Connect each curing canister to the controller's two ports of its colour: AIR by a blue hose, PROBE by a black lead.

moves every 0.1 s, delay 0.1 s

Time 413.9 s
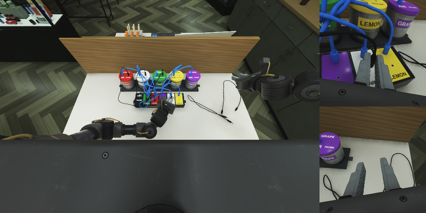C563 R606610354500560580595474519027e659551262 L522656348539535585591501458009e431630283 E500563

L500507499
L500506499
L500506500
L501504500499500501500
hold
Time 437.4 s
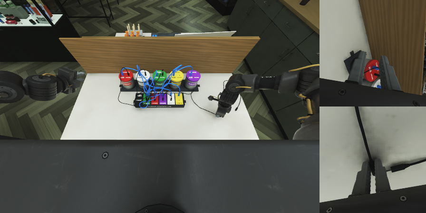C563 R603671323518598491547500588009e631564307 L396610352500559581541427554024e344553257 E500563

R493465528506504507500
R489463537511506514500
R487465540516508521500
R486467541519508525500
R486468540521509528500
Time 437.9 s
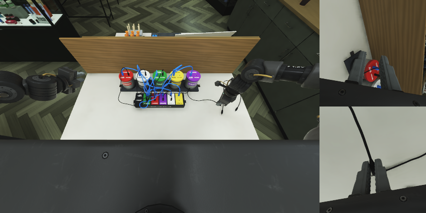C563 R598653341491599511557496582009e643555296 L396610352500559581541426554024e344553257 E500563

R485469539521510529500
R484469539522511529500
R481469540522511529500e515508470
R480470539522510529500e509511479
R478472540523509528500
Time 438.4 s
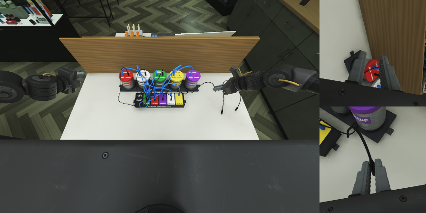C563 R589638361452574548572501570009e652558280 L396610352500559581541426554024e344553257 E500563

R476476540524509526500
R471481542524508523500
R468487543524506519500
R468498541521504514500
R470507536516503508500
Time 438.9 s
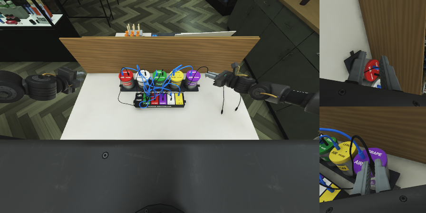C563 R574629381439529574578503563009e645574285 L396610352500559580541427554024e344553257 E500563

R477511527510502504500
R485510517
R493506507501501501500
hold
hold
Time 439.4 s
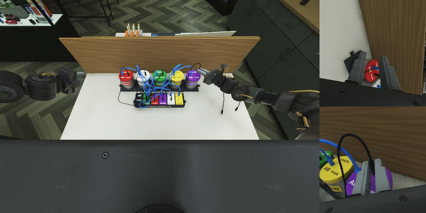C563 R568632389440520578579500561009e637583292 L396610352500559581541427554024e344553257 E500563

hold
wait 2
R500501500
R499502499
R498503499
R498503499
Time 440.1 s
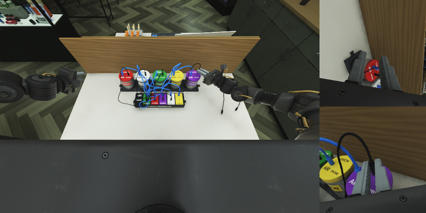C563 R567633389440520578579501561009e637584292 L396610352500559581541427554024e344553257 E500563

R499504500
R500506500
R500506500
R500506500500500499500
R500506500
